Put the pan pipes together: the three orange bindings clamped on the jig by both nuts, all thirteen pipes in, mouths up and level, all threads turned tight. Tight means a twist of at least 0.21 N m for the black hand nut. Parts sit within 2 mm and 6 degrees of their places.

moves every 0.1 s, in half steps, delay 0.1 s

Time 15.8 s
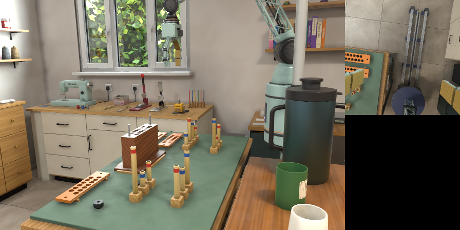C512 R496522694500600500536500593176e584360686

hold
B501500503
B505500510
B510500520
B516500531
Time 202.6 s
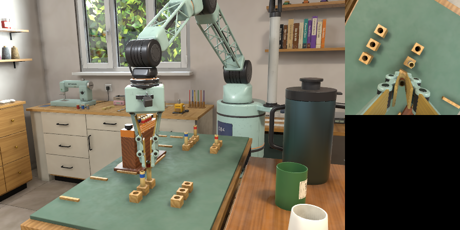C512 R473587482500600500400500497014e524450575

R500482500
R500462500
R499430502
R499406506
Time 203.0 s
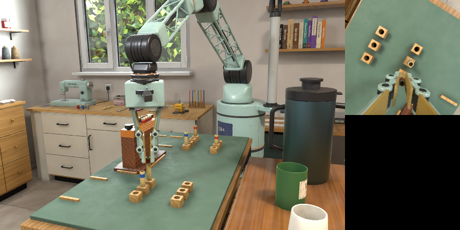C512 R473581482500600499400500497014e525448576

R497390519
R494394535
R490406553
R484416568
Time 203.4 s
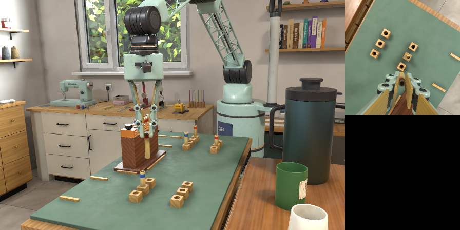C512 R472560486499600499400499497014e527437583

R481432584
R480446595
R479458601
R479464606
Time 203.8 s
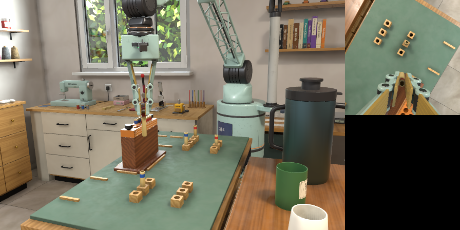C512 R468547504499600498400499497014e529422597

R479468608
R479470608
R479476597
R481482584
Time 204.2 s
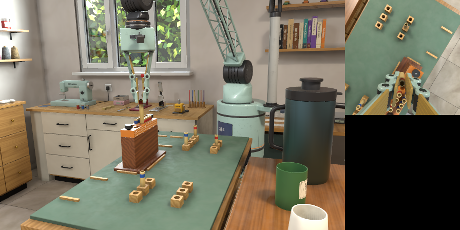C512 R464540525499600498400499497014e529409612

R487496558
R493506537
R497508514
hold
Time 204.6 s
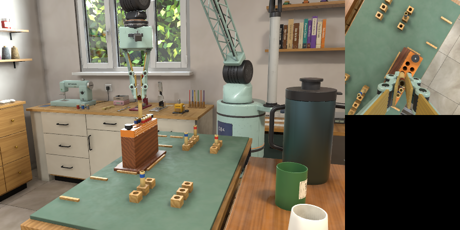C512 R462539536500600499400500497014e529404620

hold
hold
R499514502
R497528501
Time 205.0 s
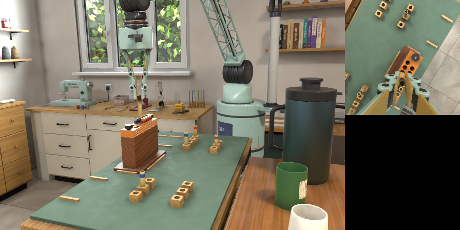C512 R462539536500600500400500497014e529404620

R497540501
R498542499
R500552500
R500566500
